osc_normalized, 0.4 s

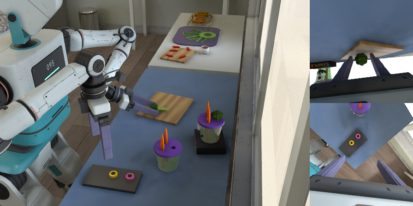R 407 -209 219, 1 -1 -100, 63 -78 1, 116. L 431 288 32, 79 36 -50, -41 91 0, 62. Base. Camera 779 -937 841, -23 82 -52, 97 25 -3

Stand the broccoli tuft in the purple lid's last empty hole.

[0.000, 0.000, 0.000, 0.000, 0.000, 0.000, -0.82, 0.000, 0.000, 0.000, 0.000, 0.000, 0.000, 0.41, 0.000, 0.000, 0.000]
